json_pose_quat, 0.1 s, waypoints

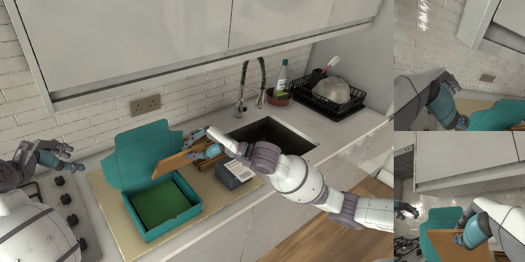R 715 208 254, 42 74 -53, 80 -3 60, 5, tips 21 43 154, 29 68 155, 6 69 154. L 798 557 299, 17 -75 -64, -98 -22 0, 70, tips 21 -13 154, 30 -103 155, 6 -104 155. Camera 128 511 837, 69 -39 -60, -48 -88 2
{"right": {"position": [0.715, 0.208, 0.254], "rotation": [0.067, -0.531, -0.695, -0.480], "gripper": 0.005, "thumb": [0.021, 0.043, 0.154], "index": [0.029, 0.068, 0.155], "middle": [0.006, 0.069, 0.154]}, "left": {"position": [0.798, 0.557, 0.299], "rotation": [0.262, 0.708, -0.566, 0.332], "gripper": 0.070, "thumb": [0.021, -0.013, 0.154], "index": [0.030, -0.103, 0.155], "middle": [0.006, -0.104, 0.155]}}

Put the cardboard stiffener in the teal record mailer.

{"right": {"position": [0.709, 0.238, 0.246], "rotation": [0.088, -0.545, -0.694, -0.462], "gripper": 0.000, "thumb": [0.024, 0.066, 0.146], "index": [0.029, 0.052, 0.149], "middle": [0.007, 0.063, 0.151]}, "left": {"rotation": [0.260, 0.709, -0.567, 0.329], "gripper": 0.071, "index": [0.030, -0.104, 0.155], "middle": [0.006, -0.104, 0.154]}}
